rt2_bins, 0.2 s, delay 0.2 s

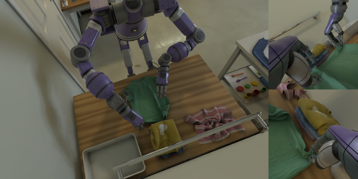R 676 -158 30, 4 3 -100, 79 61 5, 0, tips 16 49 121, 22 59 126, 3 54 124, -13 50 122. L 554 11 61, 57 -25 -78, -72 30 -63, 31, tips 15 -25 124, 21 -71 125, 4 -72 125, -12 -73 122. Base. Camera 943 -155 872, -50 3 -86, 25 96 -11

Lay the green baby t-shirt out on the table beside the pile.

0 128 128 128 128 128 128 255 128 128 128 128 128 128 128 128 128 128 128 128 137 128 125 126 122 138 165 128 128 128 128 128 128 128 128 128 128 128 128 128 128 128
